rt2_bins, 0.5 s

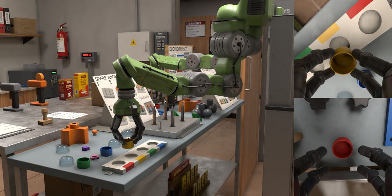R 696 -301 929, 0 0 -100, 0 100 0, 49, tips 18 -33 147, 18 32 147, -18 32 147, -18 -32 147. L 320 611 933, 0 -1 -100, 65 76 -1, 25, tips 18 21 146, 18 -21 146, -18 -21 146, -18 21 146. Base. Camera -263 1488 1241, 49 -86 -15, -87 -49 -2

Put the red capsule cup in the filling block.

0 126 127 115 128 128 128 155 128 128 128 128 128 128 128 128 128 128 128 128 121 128 117 128 128 128 234 128 128 128 128 127 128 128 128 128 128 129 128 128 128 128
